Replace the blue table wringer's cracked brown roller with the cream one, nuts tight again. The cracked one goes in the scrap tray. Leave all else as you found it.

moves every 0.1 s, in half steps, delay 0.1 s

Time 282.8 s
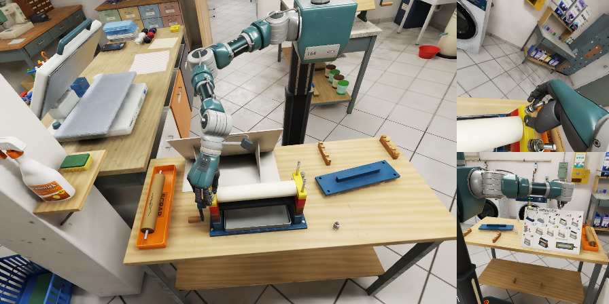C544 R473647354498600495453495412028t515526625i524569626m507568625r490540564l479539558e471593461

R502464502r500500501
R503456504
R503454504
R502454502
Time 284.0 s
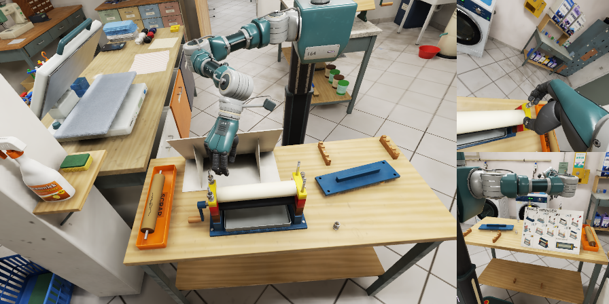C544 R492625365497600495453494412035t514522625i524572626m507572625r490540566l478539559e469585464

R617508572
R617514572e507502486
R619518569
R619522569
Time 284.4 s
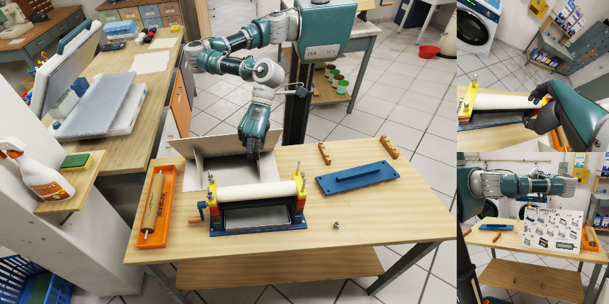C544 R515627379497600495453494412035t515522625i524572626m507572625r490540566l478539559e469586464

R616530568
R614536568
R607542566e540520447
R600550561
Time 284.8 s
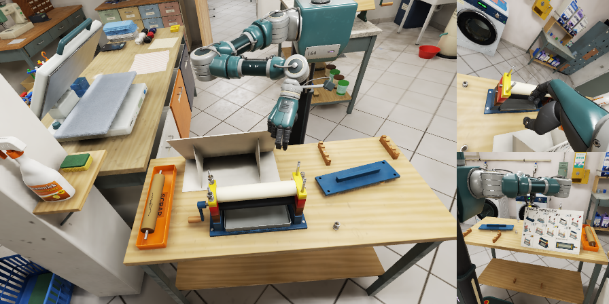C544 R538633393497600495453494412035t515522625i524572626m507572625r490540566l478539559e475589455

R589560555
R577572547
R561584536
R547596529e535554483
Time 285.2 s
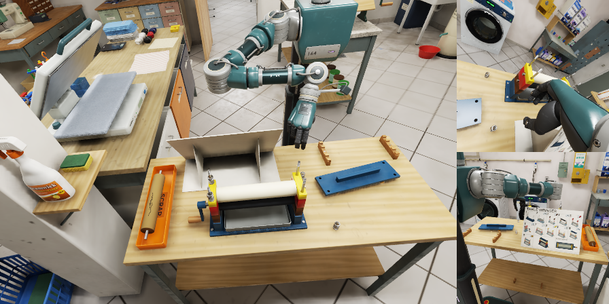C544 R554646403497600495453495412035t515522625i524572626m507572625r490540566l478539559e485597444

R531608522e527554494
R519618512e516558507
R509622506e511558514
R505620503e511552514
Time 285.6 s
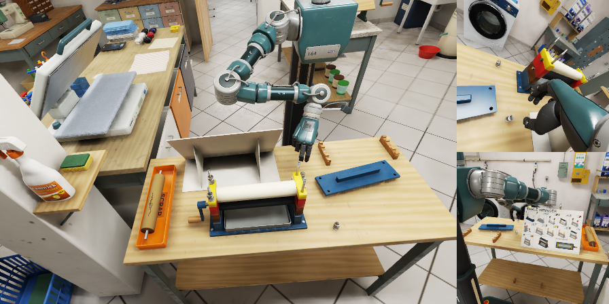C544 R560668406497600496453495412035t515522625i524572626m507572625r490540566l479539559e492608442

R503600504e511542512
R501574504e508530511
R502544502
R500520502
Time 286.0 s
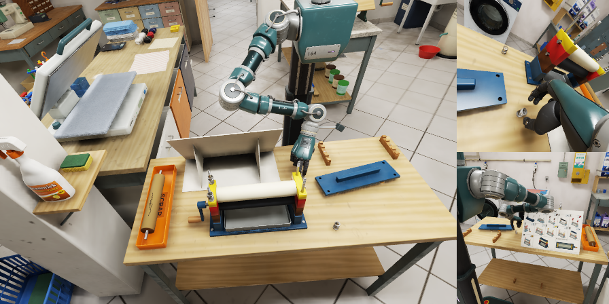C544 R560687406497600496453495412035t515522625i524572626m507572625r490540566l479539559e495617444

hold
hold
hold
R504518499
R504536499
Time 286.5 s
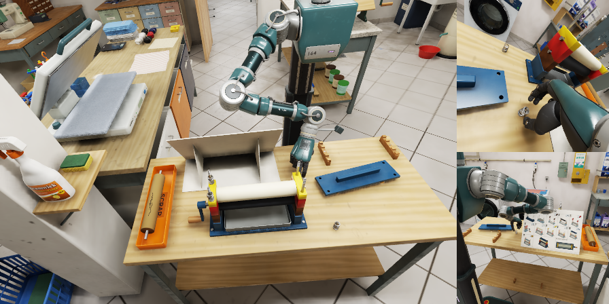C544 R560688406497600496453495412035t515522625i524572626m507572625r490540566l479539559e495618445

R504542501
R502532502t500505500i500495500m500497500
R502518502t500507500i500493500m500495500
Ri500493500m500495500
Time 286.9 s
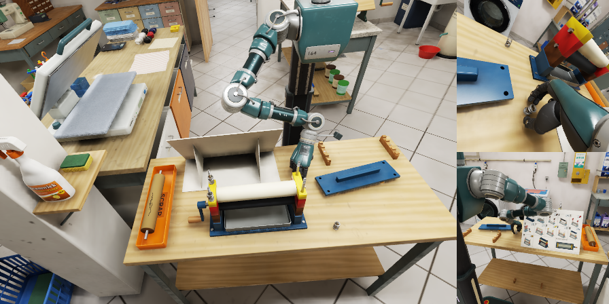C544 R560696406497600496453495412031t515524625i524569626m507570625r490540566l479539559e497622446

Rt500505500i500493500m500495500
Rt500505500i500493500m500495500
Rt500505500i500493499m500495500
Rt500505500i500495499m500495500
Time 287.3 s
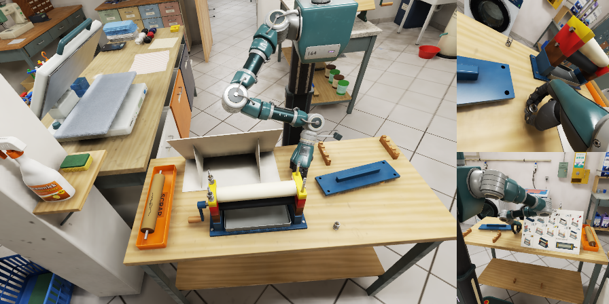C544 R560696406497600496453495412016t515531625i524560626m507564625r490540566l479539559e497622446

Rt500501500i500498500m500495500
Rt501502500i499499500m500499500
Rt501510497i499496498m500497498r500500499
Rt502517494i498492497m499495497r500500497l501500498
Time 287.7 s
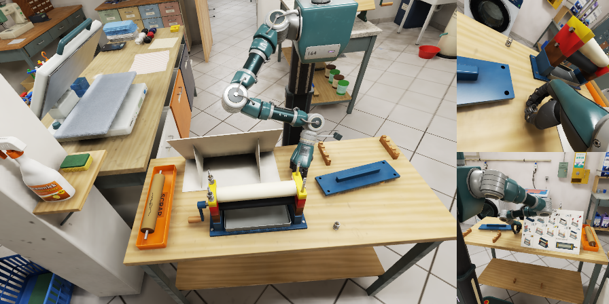C544 R560696406497600496453495412013t515531625i524558626m507561626r490540566l479539559e497622446

Rt502521492i498490496m499492496
Rt502518493r500500497l501501497
R500498502t502517494i498489496m500491496r500500497
R500494502r500500497l500500498
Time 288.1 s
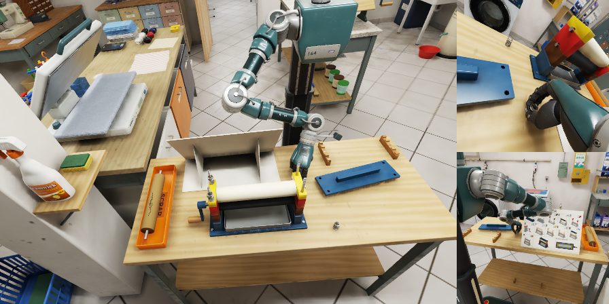C544 R560696406497600496453495412009t515535624i524558625m506561625r490540563l479539557e497622446

R502482502r500500497l500500498e495488495
R502468502e492480491
R502448500r500501497l500501498
R502430500
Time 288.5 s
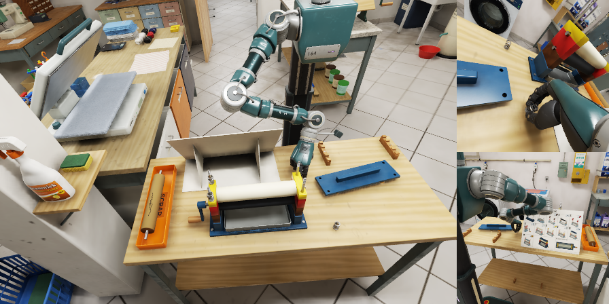C544 R560692406497600496453495412009t515535624i524557625m506560625r490540559l479540554e496620445

R502406491
R500390482r499501499l500501498e483446485
R499384467e488438480
R499386457e490440482
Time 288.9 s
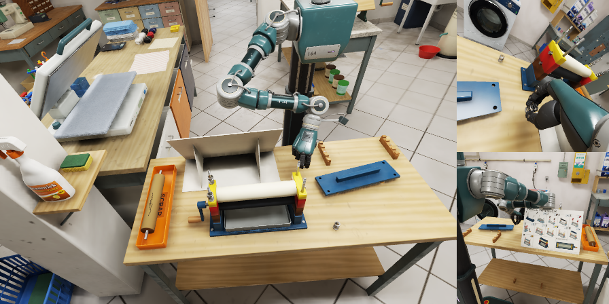C544 R560673403497600495453495412009t515535624i524557625m506560625r490542557l478541552e493613443

R498392443r500501499e494444483
R496398431e498442482
R495402417
R496406409
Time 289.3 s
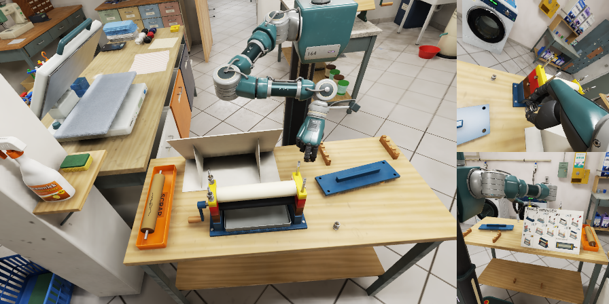C544 R559652391498600496453495412009t515535624i524557625m506560625r490543556l478541551e493601439

R495408405
R493410406498500500500
R481418410e513454485
R466434415
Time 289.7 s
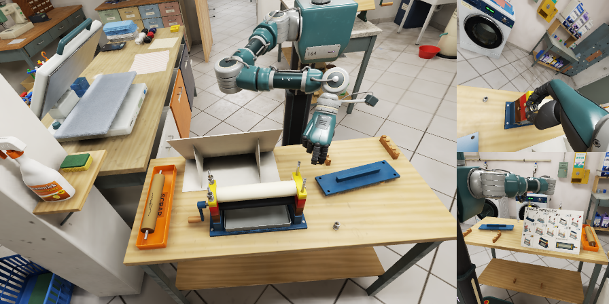C544 R557633371498600496453495412009t515535624i524557625m506560625r490543556l478541551e496592435

R442458426
R428482439
R437502462
R461512479
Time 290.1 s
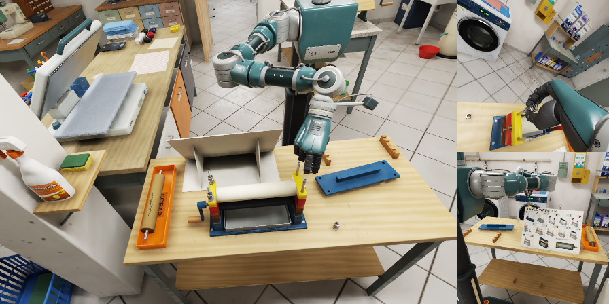C544 R545626357498600496453495412009t514535624i524557625m506561625r490543556l478541551e495586435

R486512493
hold
hold
R503498504
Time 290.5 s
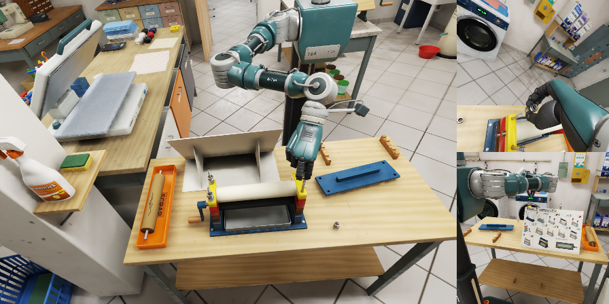C544 R542628355498600495453495412009t514535624i524557625m506560625r490543556l478541551e493587436

hold
R505500505
R513504512
R517510513
R512514510
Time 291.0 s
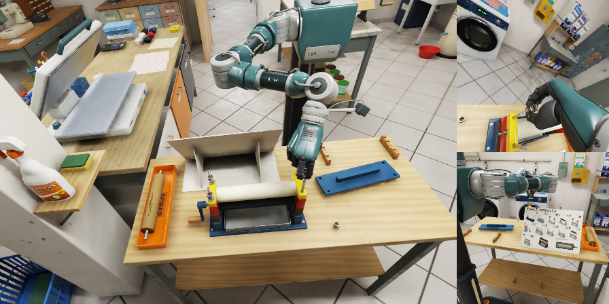C544 R543629356498600495453495412009t514535624i524557625m506560625r490543556l478541551e493588436

R505518505
R500518502
R500512502e500500500
R502504502
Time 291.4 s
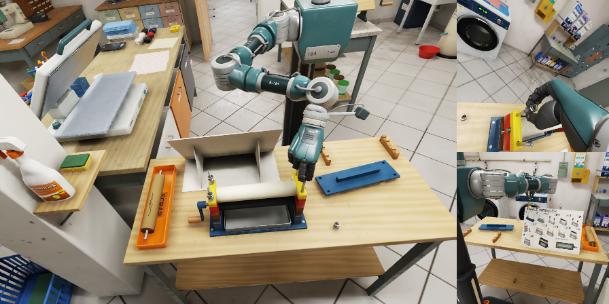C544 R544632356498600495453495412009t514535624i524557625m506560625r490543556l478541551e494589436

hold
hold
hold
R502514502
R503530504
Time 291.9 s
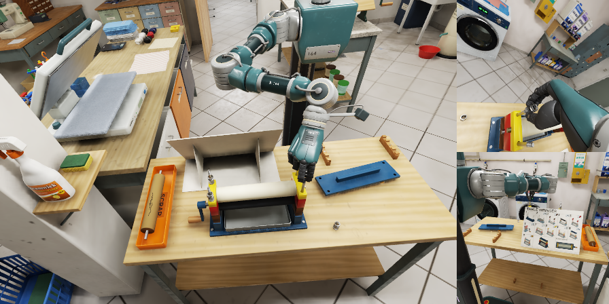C544 R544633356498600495453495412009t514535624i524557625m506560625r490543556l478541551e494589436

R503544504
R503544504
R502542502
R502538502
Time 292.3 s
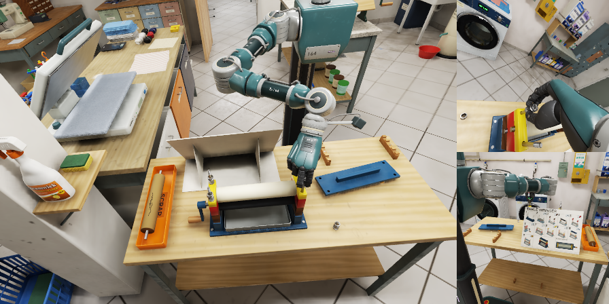C544 R544640356498600495453495412009t514535624i524557625m506560625r490543556l478541551e494593436

R500530502
R503520504
R503510504
hold
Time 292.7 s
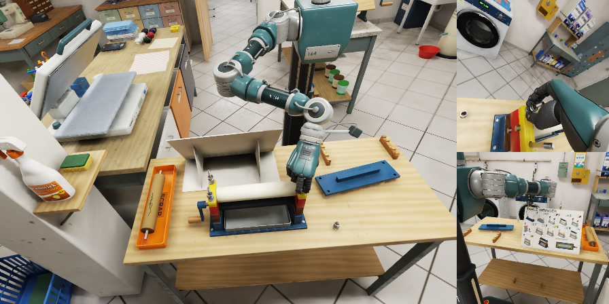C544 R544646356498600495453495412009t514535624i524557625m506560625r490543556l478541551e494596437

hold
hold
Rt501508497i499495498m500495498
Rt500499500i500499500m500499500
Ri500501500m500501500
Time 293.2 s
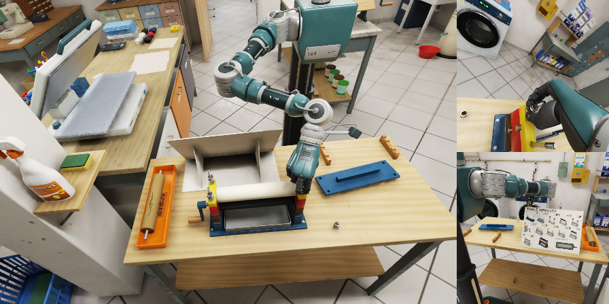C544 R544647356498600495453495412009t514534624i524557625m506561625r490543556l478541551e494596437

Rt500499500i500502500m500502500
Rt500499500i500502500m500502500
Rt500498500i500503500m500503500
Rt501493500i499510500m500508500r500500503l500500502
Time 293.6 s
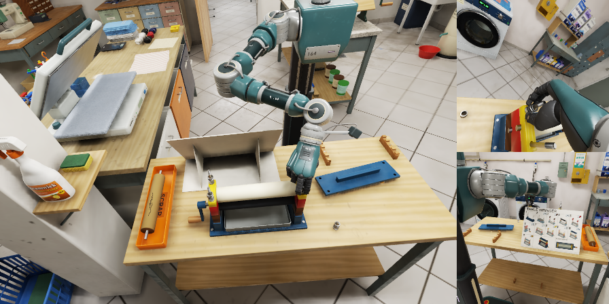C544 R544647356498600495453495412014t514532624i525559626m506563625r490543556l478541551e494596437

Ri499508500m500506500r500499504l500499503
Rm500502500r500498507l501498506
hold
R500490502r500501503l500500503
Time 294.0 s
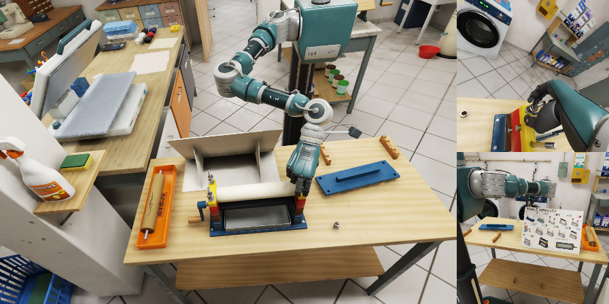C544 R544647356498600495453495412028t515526624i524568626m506569625r490541561l478540554e494596437

R500478502r500500502l500500502e498484498
R502466502r500500502l500500502
R503458504
R503454504r500499501
